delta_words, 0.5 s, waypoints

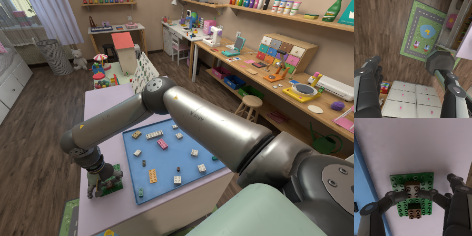R -294 648 263, -1 100 0, -92 -1 -38, 17, tips 0 -19 128, 23 77 145, 0 16 130, -23 78 145. L -665 343 -59, 0 100 0, 85 0 52, 126, tips 0 76 145, 23 -74 147, 0 -74 147, -23 -74 147. Base. Head -32 43. Camera 674, 0 69 72, 100 0 0

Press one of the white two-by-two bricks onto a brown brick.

R right 5 up 18 away 5 tipaway 0 open 5t500498500i500512494m500503500r500512493 L up 1 tipaway 0 B500500500
